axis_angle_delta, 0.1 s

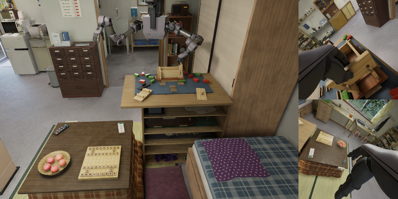R 593 -425 391, 0 0 -100, 100 0 0, 96, tips 15 -12 123, 26 105 124, 5 106 125, -16 106 122, -40 102 103. L 421 421 173, 1 -3 -100, -29 96 -3, 6, tips 15 -37 124, 22 -59 125, 5 -58 125, -12 -41 58, -27 -37 55. Base. Camera 2349 764 914, -80 -29 -52, -34 94 -1

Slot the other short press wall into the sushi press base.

right thumb: 0.0 0.0 0.0
left position: 0.0 0.0 -0.6; gripper: 0.0; thumb: 0.3 -2.1 -0.9; index: -0.1 1.1 -0.4; middle: 0.0 1.1 -0.6; ring: 0.0 0.0 0.0; little: 0.0 0.0 0.0
base: 0.0 0.0 0.0
